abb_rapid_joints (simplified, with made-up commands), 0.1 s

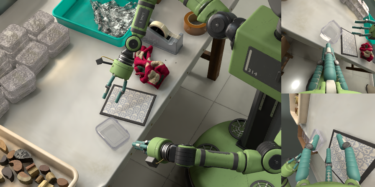R joints 38 107 -79 117 -24 -7 -32, 418 -471 71, 77 7 -63, -28 -85 -44, 54. L joints 53 -4 -58 64 76 -50 22, 520 -238 84, 9 -85 -53, -40 -51 76, 6. Torso joints 652. Camera 1066 294 1423, -44 -40 -80, -65 76 -3
T_ROB_R: MoveAbsJ [38.0,107.3,-79.5,117.4,-24.4,-6.9,-31.6], v10, fine, tool0;
T_ROB_R: g_MoveTo 54.5;
T_ROB_L: MoveAbsJ [53.2,-4.3,-57.8,63.8,76.3,-50.3,21.6], v10, fine, tool0;
T_ROB_L: g_MoveTo 6.3;
Set_torso [652.2];

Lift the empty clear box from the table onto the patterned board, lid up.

T_ROB_R: MoveAbsJ [48.9,103.3,-85.1,114.8,-32.0,0.5,-35.2], v500, fine, tool0;
T_ROB_L: g_MoveTo 8.2;
